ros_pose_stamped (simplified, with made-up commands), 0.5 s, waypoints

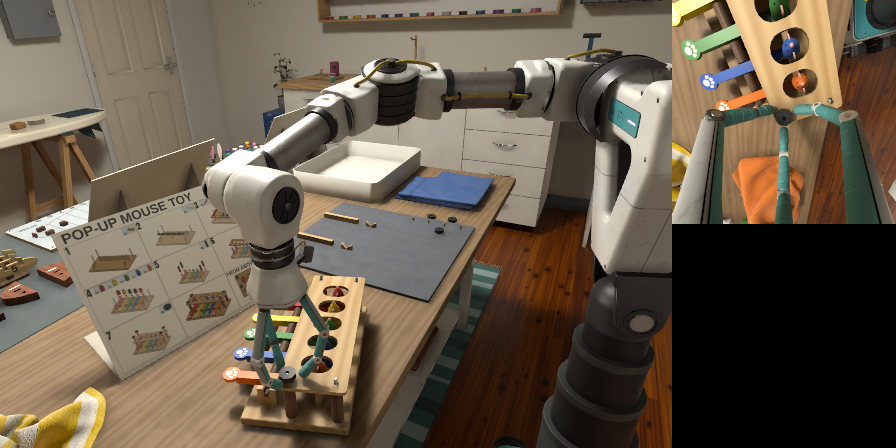R 527 211 110, 0 0 -100, -72 70 0, 35, tips 0 -24 199, 20 12 199, -21 12 199. Base. Camera 313 690 612, 23 -87 -44, -97 -23 -4
pose: {position: {x: 0.5273, y: 0.2111, z: 0.1103}, orientation: {x: 0.389, y: -0.921, z: -0.001, w: 0.000}}
gripper: {position: 0.0347}
thumb: {thumb_x: 0.0000, thumb_y: -0.0236, thumb_z: 0.1992}
index: {index_x: 0.0203, index_y: 0.0122, index_z: 0.1990}
middle: {middle_x: -0.0208, middle_y: 0.0118, middle_z: 0.1993}
base: {forward: 0.0000, left: 0.0000, turn_left: 0.000}

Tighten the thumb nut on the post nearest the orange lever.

pose: {position: {x: 0.5271, y: 0.2116, z: 0.1114}, orientation: {x: 0.879, y: -0.476, z: 0.001, w: 0.001}}
gripper: {position: 0.0360}
thumb: {thumb_x: 0.0000, thumb_y: -0.0247, thumb_z: 0.1996}
index: {index_x: 0.0213, index_y: 0.0122, index_z: 0.1990}
middle: {middle_x: -0.0214, middle_y: 0.0125, middle_z: 0.1993}
base: {forward: 0.0000, left: 0.0001, turn_left: 0.000}
